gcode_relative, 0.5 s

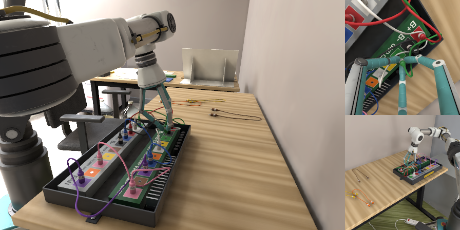R 451 -348 75, 26 -9 -96, 86 -43 27, 7, tips 0 -12 198, 8 5 199, -8 5 199. Base. Camera 187 -887 346, 44 82 -36, 89 -46 2

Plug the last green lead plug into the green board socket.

G91 G1 X1.9 Y-6.7 Z-7.7 A0.6 B0.4 C0.5 S11.3
